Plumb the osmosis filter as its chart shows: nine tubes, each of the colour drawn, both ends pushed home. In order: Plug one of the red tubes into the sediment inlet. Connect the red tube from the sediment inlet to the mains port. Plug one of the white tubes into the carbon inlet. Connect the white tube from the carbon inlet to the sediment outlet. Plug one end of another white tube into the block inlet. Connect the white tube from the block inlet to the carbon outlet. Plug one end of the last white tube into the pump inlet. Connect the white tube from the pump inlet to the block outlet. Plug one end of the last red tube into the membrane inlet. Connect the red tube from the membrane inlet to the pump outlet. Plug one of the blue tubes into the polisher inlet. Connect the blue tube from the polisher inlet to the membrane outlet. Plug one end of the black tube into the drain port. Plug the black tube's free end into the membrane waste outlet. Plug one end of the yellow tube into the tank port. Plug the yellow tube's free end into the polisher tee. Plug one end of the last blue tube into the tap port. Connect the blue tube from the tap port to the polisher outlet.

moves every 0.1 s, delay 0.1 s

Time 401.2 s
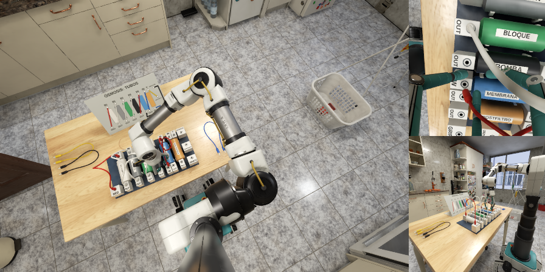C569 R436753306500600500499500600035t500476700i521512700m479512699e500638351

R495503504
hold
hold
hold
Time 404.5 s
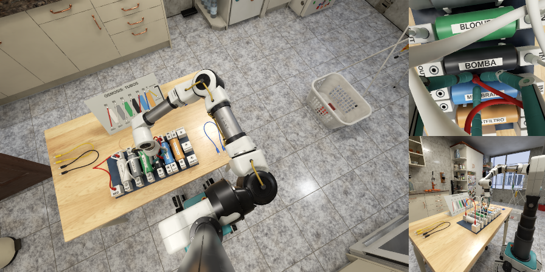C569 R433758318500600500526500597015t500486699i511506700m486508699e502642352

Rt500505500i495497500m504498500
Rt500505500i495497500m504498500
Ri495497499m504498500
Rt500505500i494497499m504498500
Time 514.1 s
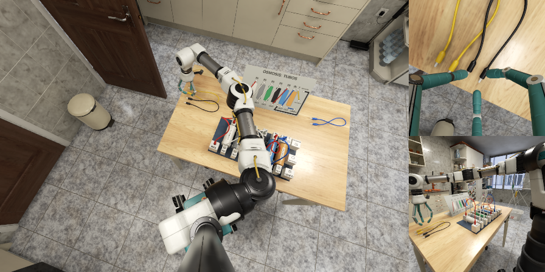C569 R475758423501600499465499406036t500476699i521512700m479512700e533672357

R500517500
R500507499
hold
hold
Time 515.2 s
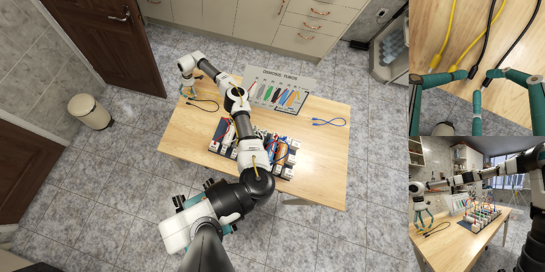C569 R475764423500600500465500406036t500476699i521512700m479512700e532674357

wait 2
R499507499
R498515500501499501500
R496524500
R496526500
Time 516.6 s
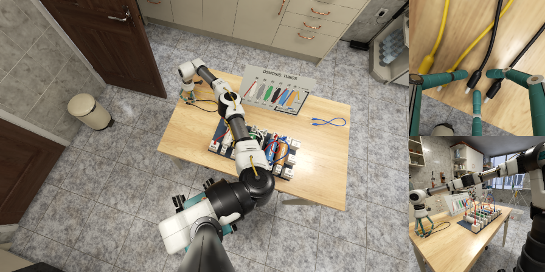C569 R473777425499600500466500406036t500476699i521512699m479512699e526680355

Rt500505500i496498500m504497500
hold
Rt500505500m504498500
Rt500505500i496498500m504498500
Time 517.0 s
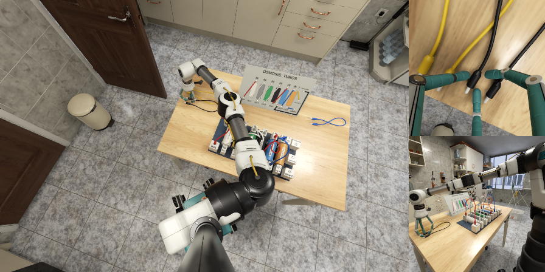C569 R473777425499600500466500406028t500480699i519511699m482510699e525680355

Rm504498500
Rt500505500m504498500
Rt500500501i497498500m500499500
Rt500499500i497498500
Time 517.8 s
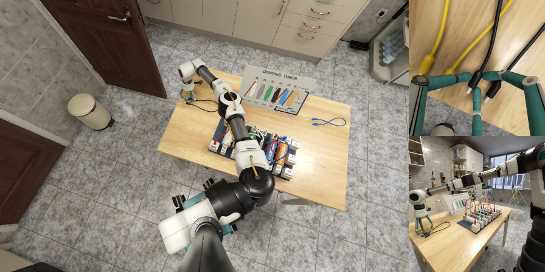C569 R473777425499600501466500406017t500485699i512508698m487509699e526681355

Rm518487492
Ri491488495m509487495
Rt500516495i495487497m503487497
Rm503486497
Ri496486496m502485497
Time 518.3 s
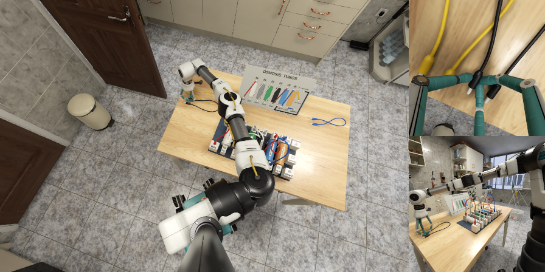C569 R473777425499600501466500406009t500486699i506508696m496508696e526681355

hold
hold
Rt500518494i498486497m502486497
hold
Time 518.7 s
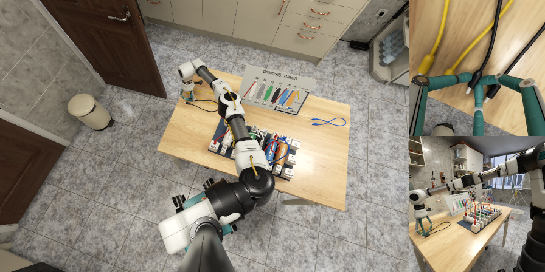C569 R473777425499600501466500406008t500485699i505507696m495507696e526681355

Ri499486497m501485497
hold
Rt500518493i500485497m500485497
hold
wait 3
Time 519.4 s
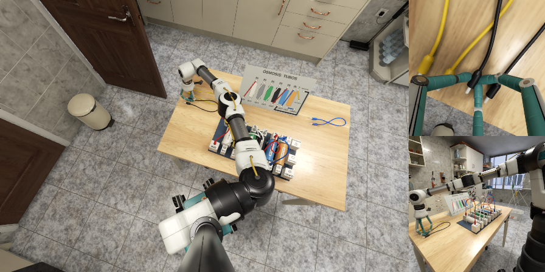C569 R473777425499600501466500406009t500484699i506506696m494506696e526681355

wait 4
R501492498t500520493i501486498m499486498
R501484498500499500500
R502474497500497500500
R503468496500496500500
R503461496500494500500
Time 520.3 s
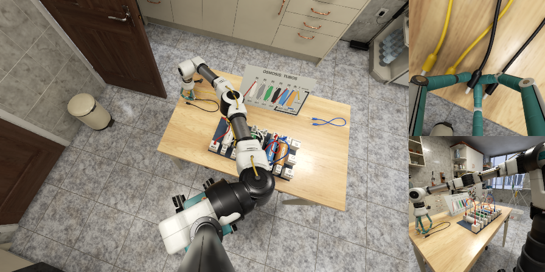C569 R474772424499600501468500405009t500484699i506505697m494506697e528679355

R504455495500493500500
R504446494500491500500
R506441493500489500500
R506434491500485500500
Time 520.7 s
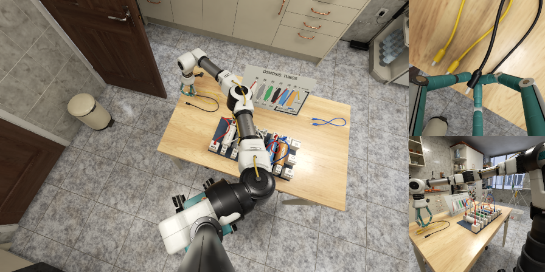C569 R475758423499600501476501403009t500484699i507505697m494506697e536673357

R505430490500482500500
R505426488499480500500
R505424487499478499500
R504423486499476499500
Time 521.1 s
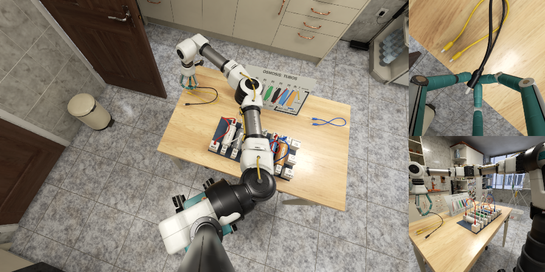C569 R477731420499600501500501400009t500484699i507505697m494506697e545660359

R502423485500474499500
R500424483500472500500
R499426482500470500500
R496431480499467499500
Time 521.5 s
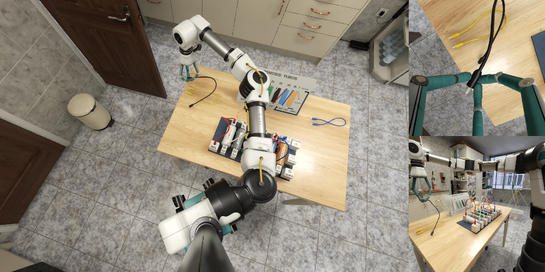C569 R478706415499600501531501405009t500484699i507505697m494506697e547648359

R493435478499466499500t500522492
R489441476500465499500
R488446475500464500500e493471497
R485453473500463500500e494469495
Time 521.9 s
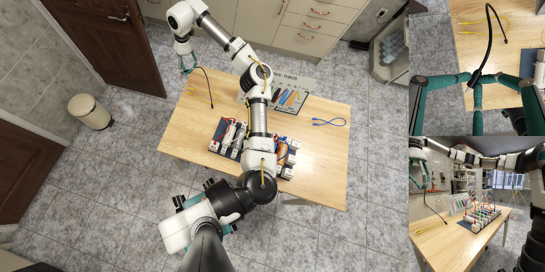C569 R475688409499600500562501422009t500484699i507506697m494506697e546641358

R482459471500462500500e493466494
R478468468500461500500e493472494
R476474465500461500500e492474494
R476480465500463500500e492480495
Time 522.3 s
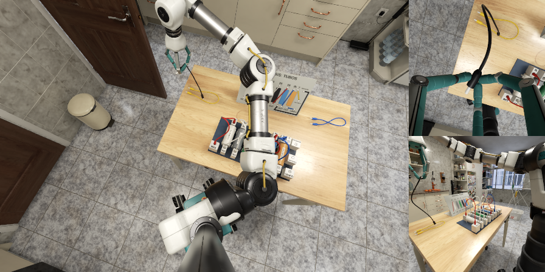C569 R469675400499600500590501456009t500484699i507506697m494506697e544630357

R477484467500465500500
R479488470500469500500e490487497
R482491472499473500500e492489497
R485494476499478500500
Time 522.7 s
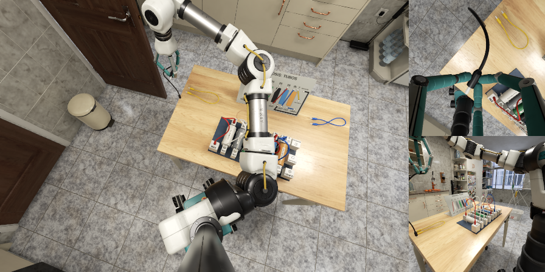C569 R461670388500600499600500498009t500484699i507506697m494506697e540623355

R487496479500482500500
R490498484500487500500
R492498488500490500500
R495499492
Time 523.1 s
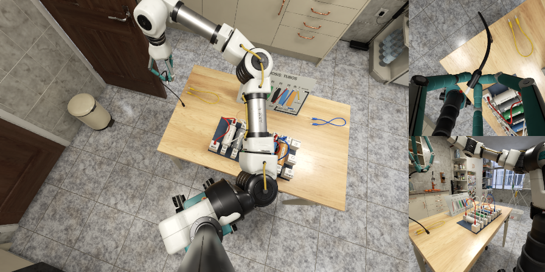C569 R458669383500600499599500515009t500484699i507506697m494506697e539621355

hold
hold
hold
hold
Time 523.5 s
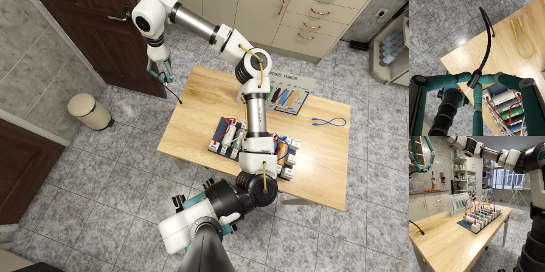C569 R457670382500600499598500519009t500484699i507506697m494506697e538622355

hold
hold
R500498498501500500500
hold
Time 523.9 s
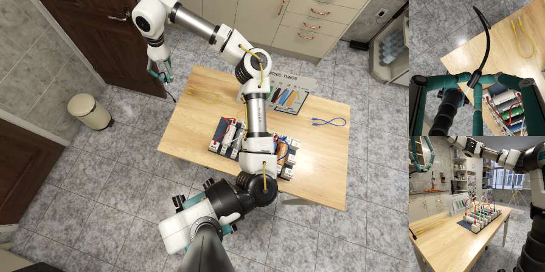C569 R457670382500600499598500519009t500484699i507506697m494506697e538622355

hold
hold
hold
hold
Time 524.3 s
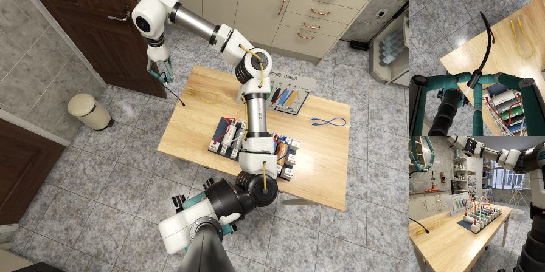C569 R457669382500600499598500519009t500484699i507506697m494506697e538621355

hold
hold
hold
hold
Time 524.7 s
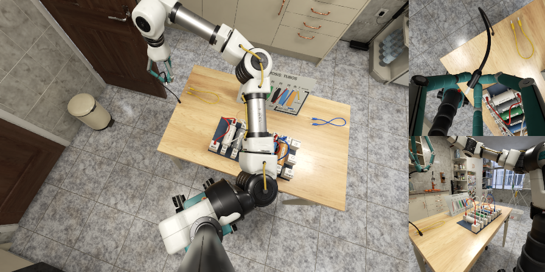C569 R457669382500600499598500519009t500484699i507506697m494506697e538621355

hold
hold
hold
hold
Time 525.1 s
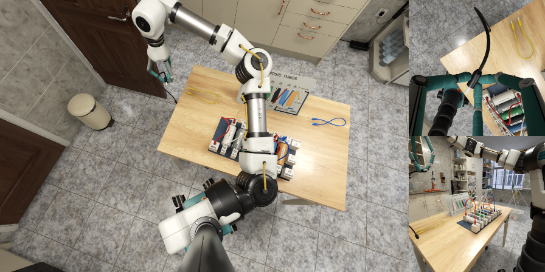C569 R457669382500600499598500519009t500484699i507506697m494506697e538621355

hold
hold
hold
hold
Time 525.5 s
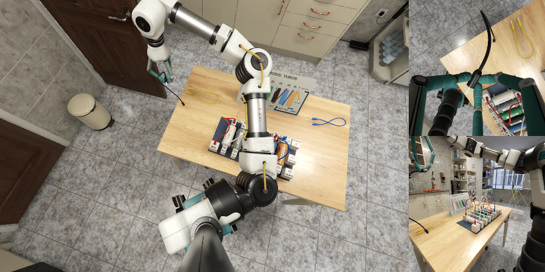C569 R457669382500600499598500519009t500484699i507506697m494506697e538621355

hold
hold
hold
hold
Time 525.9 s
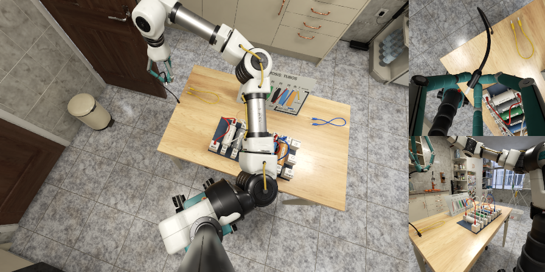C569 R457669382500600499598500519009t500484699i507506697m494506697e538621355

hold
hold
hold
hold
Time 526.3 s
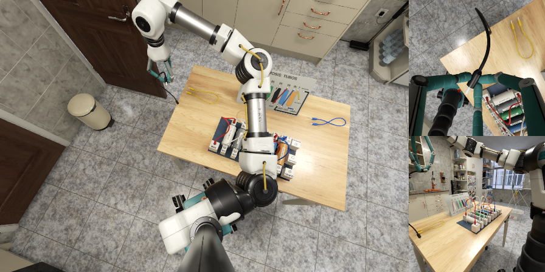C569 R457669382500600499598500519009t500484699i507506697m494506697e538621355

hold
hold
hold
hold
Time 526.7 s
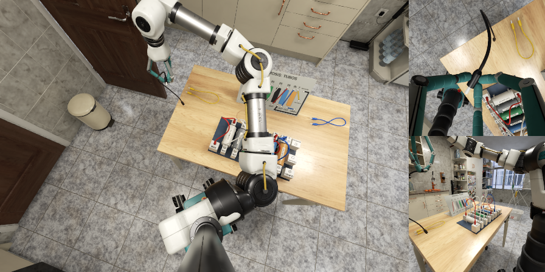C569 R457669382500600499598500519009t500484699i507506697m494506697e538621355

hold
hold
hold
hold
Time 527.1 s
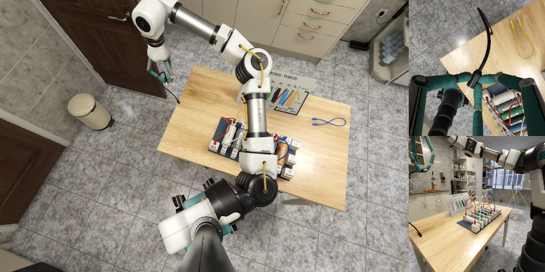C569 R457669382500600499598500519009t500484699i507506697m494506697e538621355

hold
hold
hold
hold
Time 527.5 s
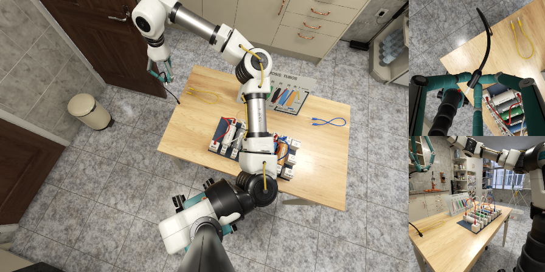C569 R457669382500600499598500519009t500484699i507506697m494506697e538621355

hold
hold
hold
B500499498
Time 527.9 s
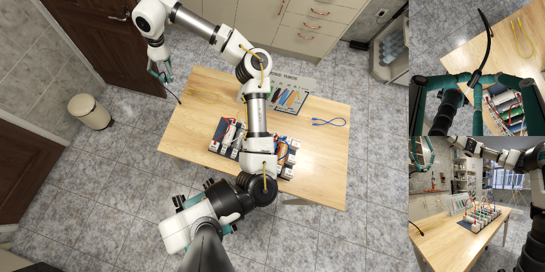C569 R457669382500600499598500519009t500484699i507506697m494506697e538621355

B498493490
B495484479
B492474467
B490465456
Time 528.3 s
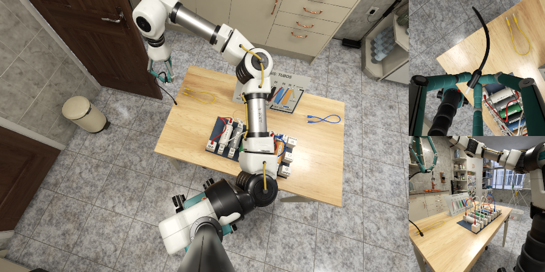C569 R459669383501600500598499519009t500484699i507506697m494506697e540622356

B487457445
B485451437
B483447430
B481444425
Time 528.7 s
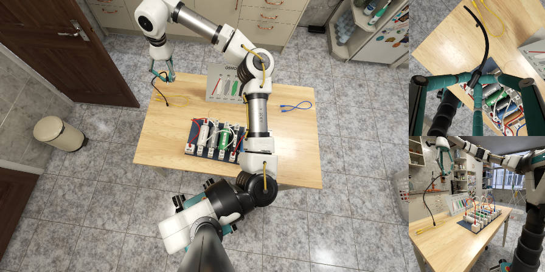C569 R460670383500600499598500519009t500484699i507506697m494506697e536622356

B480442421
B479440420
B480441420
B480442423
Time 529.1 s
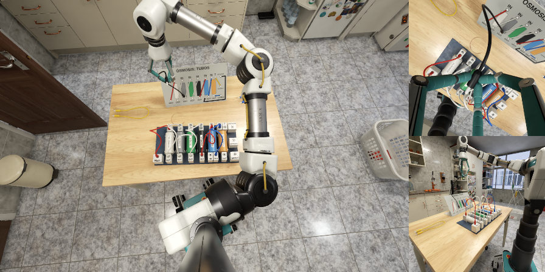C569 R458669382500600499598500519009t500484699i507506697m494506697e533622355

B482446427
B484450434
B486456442
R495499497 B488463451
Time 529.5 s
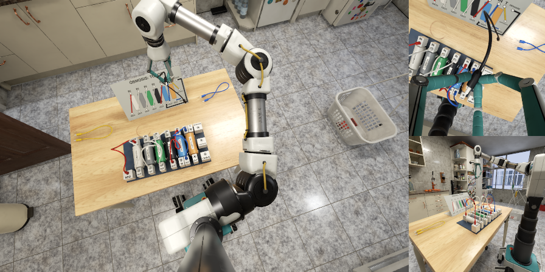C569 R456669381499600499598501519009t500484699i507506697m494506697e536621354

B491471462
B494480473
B497489485
hold
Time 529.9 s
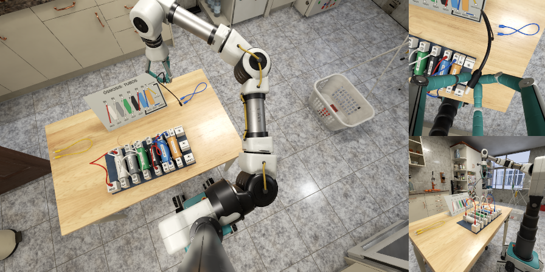C569 R454669381499600499598501519009t500484699i507506697m494506697e532621354

hold
hold
hold
hold
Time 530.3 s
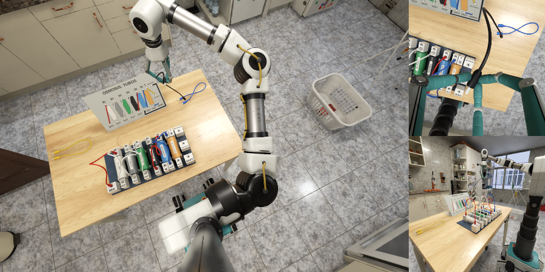C569 R456670381500600500598500519009t500484699i507506697m494506697e537621354

hold
hold
hold
hold
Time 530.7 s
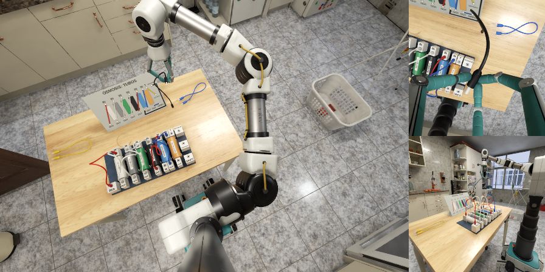C569 R457670382500600499598500519009t500484699i507506697m494506697e538622355

hold
hold
hold
hold
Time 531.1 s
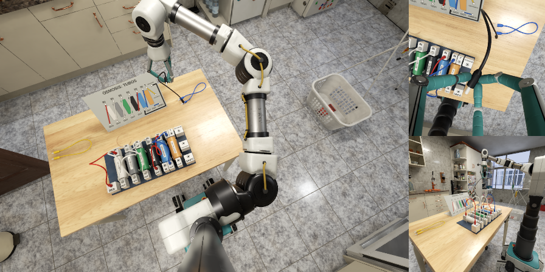C569 R457670382500600499598500519009t500484699i507506697m494506697e538622355

hold
hold
hold
hold
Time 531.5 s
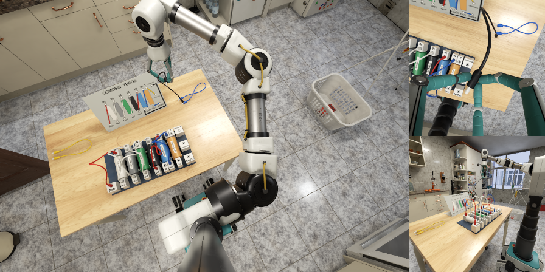C569 R457670382500600499598500519009t500484699i507506697m494506697e538621355

hold
hold
hold
hold
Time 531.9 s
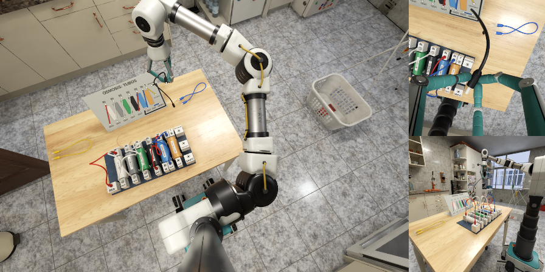C569 R457670382500600499598500519009t500484699i507506697m494506697e538621355

hold
hold
hold
hold
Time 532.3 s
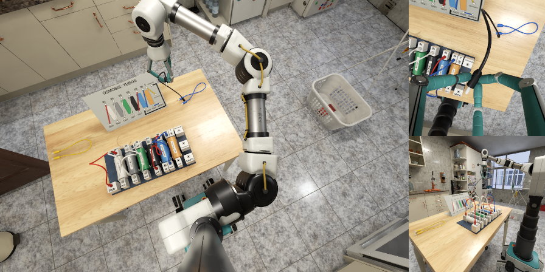C569 R457670382500600499598500519009t500484699i507506697m494506697e538621355

hold
hold
hold
hold
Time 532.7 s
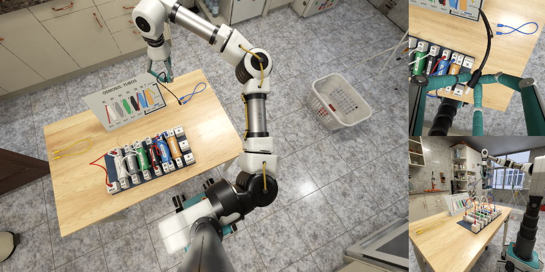C569 R457670382500600499598500519009t500484699i507506697m494506697e538622355

hold
hold
hold
hold
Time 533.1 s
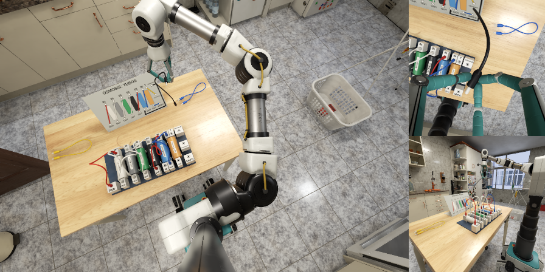C569 R457670382500600499598500519009t500484699i507506697m494506697e538622355

hold
hold
hold
hold
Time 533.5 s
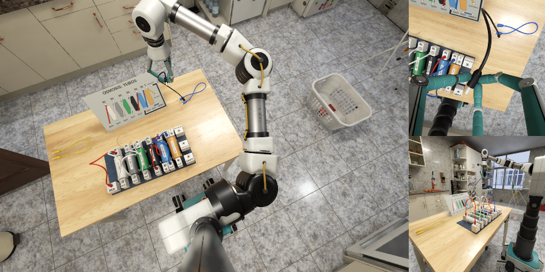C569 R457670382500600499598500519009t500484699i507506697m494506697e538622355

hold
hold
hold
hold
